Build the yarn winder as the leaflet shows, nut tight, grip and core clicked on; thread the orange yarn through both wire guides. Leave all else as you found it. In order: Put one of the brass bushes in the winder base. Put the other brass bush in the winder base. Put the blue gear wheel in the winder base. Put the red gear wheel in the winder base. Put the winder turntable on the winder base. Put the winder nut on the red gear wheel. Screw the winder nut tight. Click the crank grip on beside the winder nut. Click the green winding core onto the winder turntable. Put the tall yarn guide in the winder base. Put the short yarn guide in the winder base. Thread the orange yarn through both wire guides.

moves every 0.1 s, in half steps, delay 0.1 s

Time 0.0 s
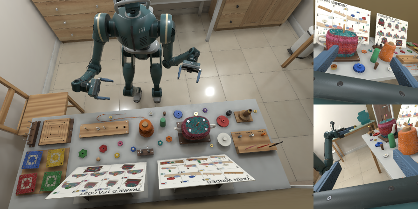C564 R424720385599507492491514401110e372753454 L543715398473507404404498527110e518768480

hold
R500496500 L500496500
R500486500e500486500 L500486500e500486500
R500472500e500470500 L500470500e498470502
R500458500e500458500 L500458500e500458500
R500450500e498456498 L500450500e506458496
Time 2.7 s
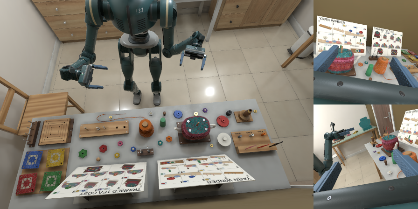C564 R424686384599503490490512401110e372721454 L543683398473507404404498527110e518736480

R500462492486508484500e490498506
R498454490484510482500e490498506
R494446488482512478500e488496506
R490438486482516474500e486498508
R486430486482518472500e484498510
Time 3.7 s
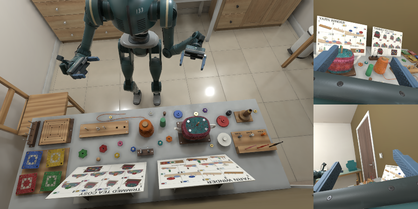C564 R416652377580452465458494410110e363719459 L543683398473507404404498527110e518736480

R448442474498534466500e478492514
R444454472504534468500e478492514
R442468468510536472500e478492514
R442484464516538474500e478490514
R444500460524538478500e478490514
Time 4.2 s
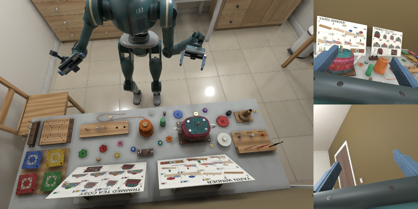C564 R401641369548436440431515429110e356716462 L543683398473507404404498527110e518736480

R446518460530536482500
R450536462536534486500e476488514
R458554466542532492500e474484516
R466572470548528500500e476484514
R472584478550526504500e478484514
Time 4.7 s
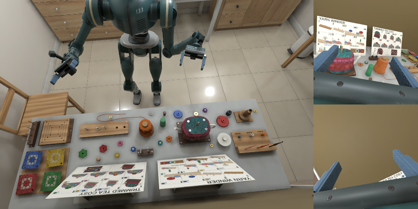C564 R389652359520461410416541464110e350713466 L543683398473507404404498527110e518736480

R478592488552522510500e478484512
R482596498554518514500e478482510
R484600508556514518500e476480508
R486598518554510520500e478478508
R488592528552506522500e480478506
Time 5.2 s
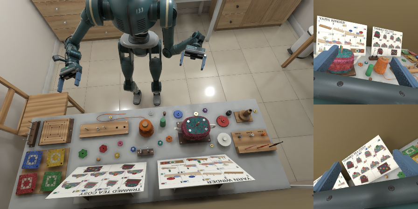C564 R384678359507511401407537498110e344708469 L543683398473507404404498527110e518736480

R490586536552502524500e480478506
R492580542548498524500e482480504
R490572544544498522500e484482504
R490562546540496520500e488484504
R492552544536496518500e488484502
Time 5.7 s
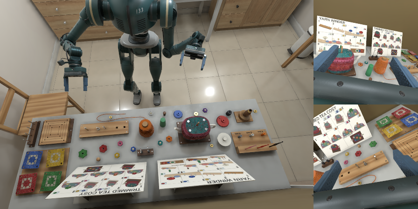C564 R382699371501552415401514508110e340703471 L543683398473507404404498527110e518736480

R494544542532496516500e490486502
R494534536526496512500e494490500
R494524530520496510500e494492502
R496518522514496506500e496494500
R498510512510498504500
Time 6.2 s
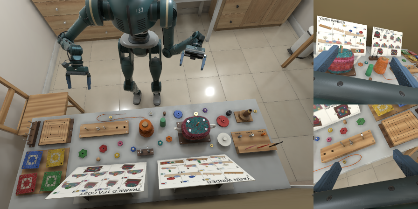C564 R380708380497569428400501505110e338700472 L543683398473507404404498527110e518736480

hold
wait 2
R500500500
L502500498500498498500
L508498492498496496500
L516494486494494494500e506498498
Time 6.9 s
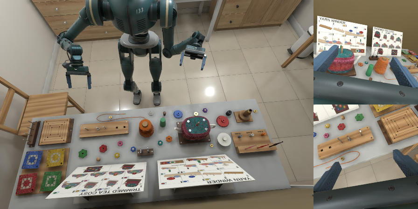C564 R380709380496571430400500505110e337700472 L543683397474507404403499526110e518736479

L524494478494492490500e512498498
L532494474492488486500e514498496
L538490468490484482500e516498492
L546488464490480478500e520498490
L550486460488478474500e522496488
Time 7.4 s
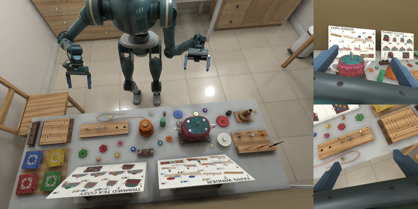C564 R380709380496571430400500505110e337700472 L551681390485502401402513515110e522735477

L554482458486476468500e524496488
L556478456488474464500e526494486
L560474454488470458500e530492484
L560472456486468450500e532492484
L556466458486466444500e534492484
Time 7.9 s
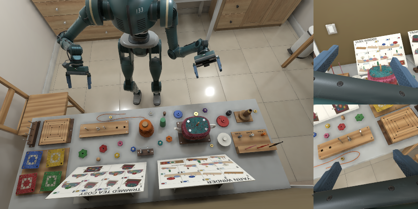C564 R380709380496571429400500505110e337700472 L567675378509491401412546488110e531734473

L550460458486464438500e536488482
L542454460488464430500e536486482
L530450464488464424500e538484482
L516444466486464420500e540484482
L498442468486462414500e542482480
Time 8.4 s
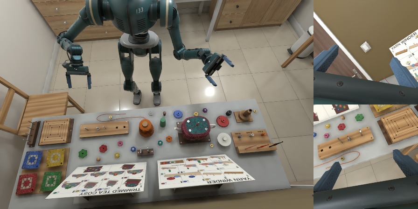C564 R380709380496571429400500505110e337700472 L578663367527465410466584458110e541730468

L478442472484464408500e542478482
L456446474482466402500
L436458476482468400500
L414472476480474396500
L396490480476480392500e546468484
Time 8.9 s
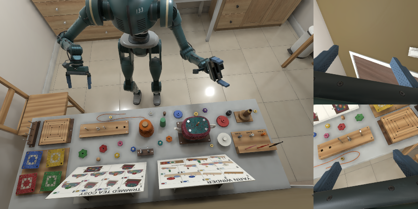C564 R380709380496571429400500505110e337700472 L567649359506433426556564447110e553723464

L378512484474486388500e540466480
L360536488472494388500
L350562494470506388500
L348588502470518384500e542452466
L358610510476528386500e536448462
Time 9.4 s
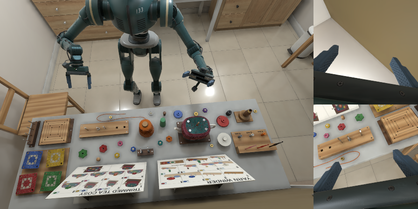C564 R380709380496571429400500505110e337700472 L530659356439444444578467447110e564712457

L382620518484534394500e532444460
L414622522490536400500e528442460
L450622520496532404500e524442460
L486618518500528410500
L520608516504522414500
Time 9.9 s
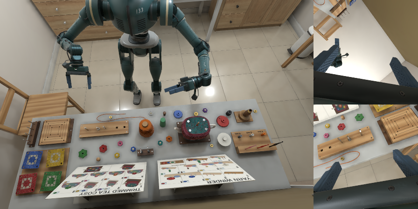C564 R380709380496571430400500505110e337700472 L507692361405520474499419442110e571697446

L550596512506516418500
L574586510508512422500
L590570510510508428500
L600554510510504434500
L602538510510502440500e512458492
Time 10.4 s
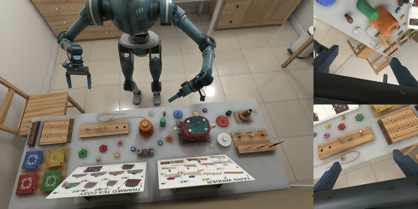C564 R380709380496571429400500505110e337700472 L525716364441580489439447441110e575685442

L602526512510498444500e514458496
L596516512510496450500e512466502
L586508512508496458500e508474500
L576500512508496466500e506480500
L564498512506496472500e506484500
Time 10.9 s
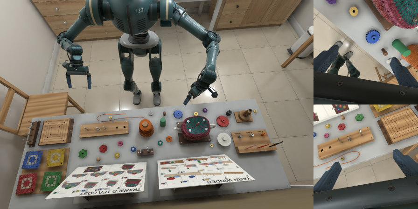C564 R380709380496571429400500505110e337700472 L551721367484599497424486437110e578676442

L548498508504496478500e506486504
L534496506504496484500
L520496504502498490500
L508500502
L502500500
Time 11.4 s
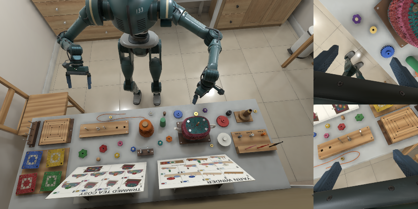C564 R380709380496571429400500505110e337700472 L561720369500600500425500434110e579674442

hold
hold
hold
B505501502
B516502505
B528504508
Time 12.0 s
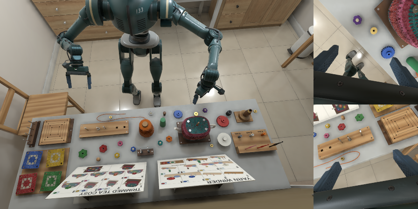C564 R381708379497571429400500505110e338700468 L562720369500600499425500434110e579674440

L500504496502500500500 B539505511
B549507514
L500502498 B555508516
B560509517
B563509518
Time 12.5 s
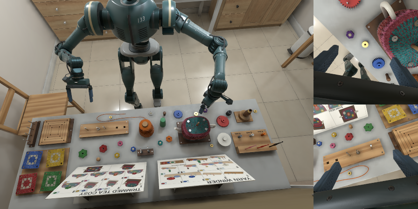C564 R389709350500571429400500500110e343700435 L571720349500600500428500430110e585674420

B564510518
B561509517
B556508516
B549507515
B540506512
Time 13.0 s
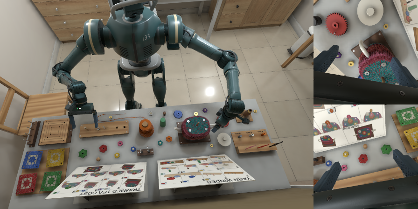C564 R403709312505571430400500493110e351700395 L585721323500600500433500426110e594674396

B530505509
B519503505
B508501502
hold
hold
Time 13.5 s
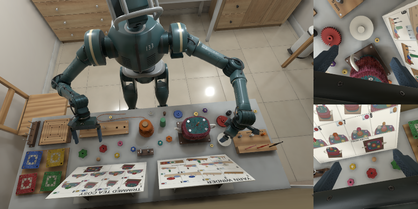C564 R409709299506571430400500491110e354700383 L590721314500600500435500424110e596674389

hold
hold
hold
hold
L494522494500502500460
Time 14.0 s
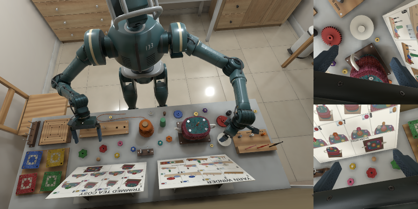C564 R409709299506571430400500491110e354700384 L590720314500600500435500424110e596674389

L486546486500502500460
L480570480500504500460
L476584478500506500460
L474588476500506500460
L474586476500506500460
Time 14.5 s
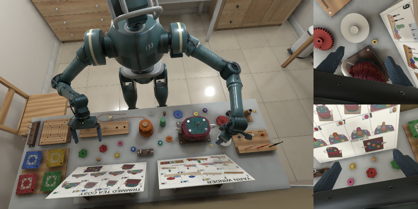C564 R409709299506571430400500491110e354700384 L585737310500600500432500427078e592681384

L478572480500504500460
L484554484500502500464
L490530492498502498500
hold
L500498500500500500500
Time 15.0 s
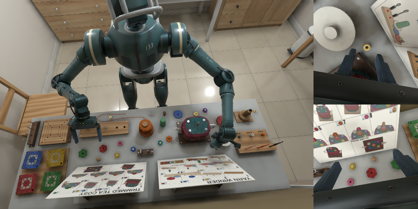C564 R409709299506571430400500491110e354700384 L580751306500600500430500429033e587686380

hold
L500500498
hold
L500502500
L500520498
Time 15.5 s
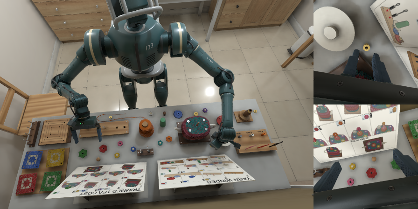C564 R409709299506571430400500491110e354700384 L580751306500600500430500429028e587686380

L498538498
L498544500
L500540500498500500500
L500536500
L500530500
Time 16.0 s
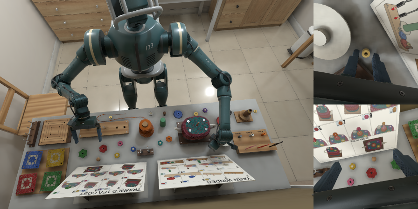C564 R409709299506571430400500491110e354700384 L580762305500600500430500429028e584690379

L500518500
hold
hold
L498500500500500500472
hold
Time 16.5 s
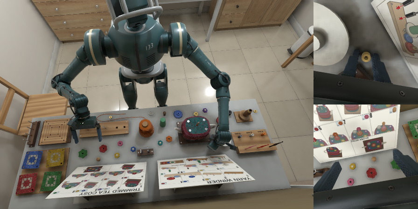C564 R409709299506571430400500491110e354700384 L580764305500600500430500429026e584691379

hold
hold
L500496498
L500474498
L500452500
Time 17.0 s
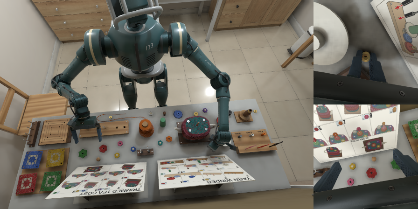C564 R409709299506571430400500491110e354700384 L580762305500600500430500429016e584690379

L502442502
L500448500
L500468500
L500490500
hold
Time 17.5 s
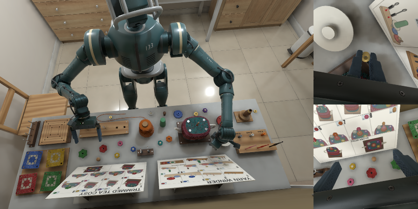C564 R409709299506571430400500491110e354700384 L580752305500600500430500429016e587686380

hold
L492476500500510500500
L482450500500518500500
L472428502500524500500
L466418504500526500500
L458414502500530500500
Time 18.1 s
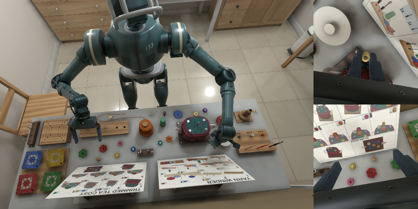C564 R409709299506571430400500491110e354700384 L576740306500600499420500439016e589681380

L452420502502534500500
L448436502502534500500
L444452502500534500500
L436474502500534500500
L428490502500534500500
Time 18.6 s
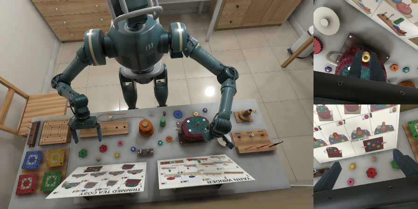C564 R409709299506571430400500491110e354700384 L562722306500600499406500467016e588677376

L416498504500536500500
L412498504500534500500
L422500504500528502500
L442500502500520502500
L470500502502510500500
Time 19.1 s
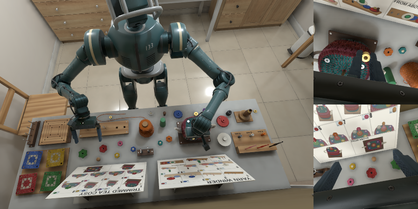C564 R409709299506571430400500491110e354700384 L540721307500600500400500497016e581679369

L492500500
L500500500500500500500
L500500500
hold
B498497496
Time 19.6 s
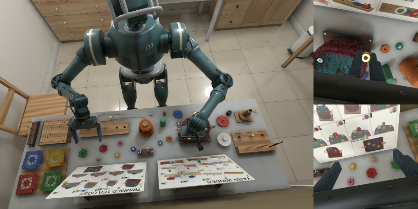C564 R409709299506571430400500491110e354700384 L538721307500600500400500499016e581679368

B494491489
B490484480
B487479473
B484475468
B481471463
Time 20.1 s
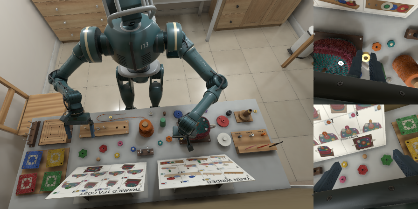C564 R392709308502571429400500498110e341700398 L522721307500600500400500506016e566679364

B479468459
B479467457
B479466456
B479467457
B480470461
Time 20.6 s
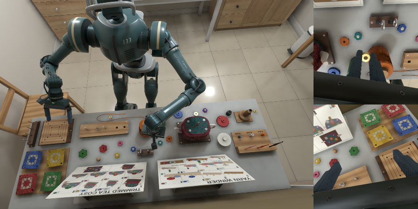C564 R356709332490571430401500513110e319700430 L483721311500600500402500522016e536679360

B482473465
B486477470
B489482476
B492487484
B496494492
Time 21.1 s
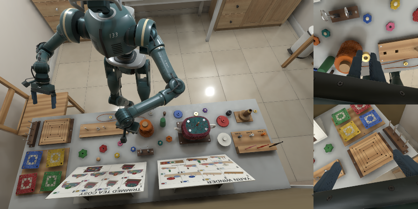C564 R332709353482571432403500525110e308700452 L456721317500600500406500533016e516679360

hold
hold
hold
hold
hold
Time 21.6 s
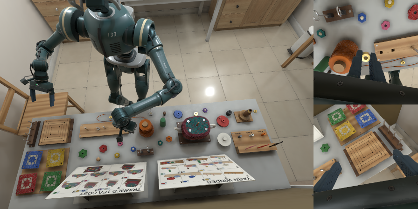C564 R331709355482571432403500526110e308700453 L455721318500600500406500534016e516679360

hold
L486508506500508500500
L468518514500518500500
L454526518500526500500
L446530522500530500500
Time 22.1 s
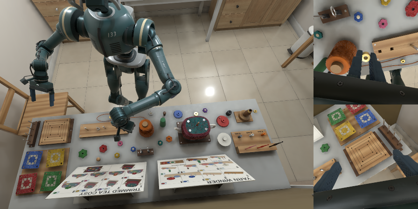C564 R330709355482571432403500526110e308700453 L450724320500600500409500542016e512680359

L442532524500532500500
L438534526500534500500
L438534524500534500500
L440534524500534502500
L440534526500534502500
